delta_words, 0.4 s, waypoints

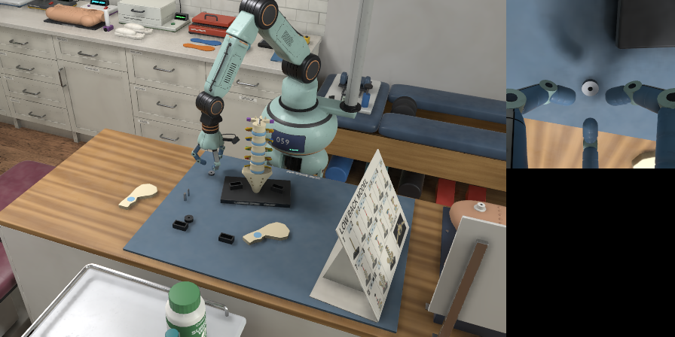R -121 1003 1463, 1 100 0, -59 0 -81, 37, tips 0 -27 133, 23 13 133, -23 13 132. Base. Camera 1054, 2 57 82, 100 -3 0

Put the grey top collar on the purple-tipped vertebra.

R left 1 down 43 tipaway 0 open 1t500500500i500501500m500500500 B500500500
